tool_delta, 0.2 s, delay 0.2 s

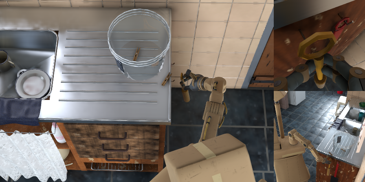R 151 1862 936, -58 68 45, 51 -13 85, 6, tips 0 -11 122, 10 9 123, -10 9 123. Camera 2680, -3 90 43, 100 3 0

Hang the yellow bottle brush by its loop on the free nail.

R484497515500500500494t500510496i500491496m500494498
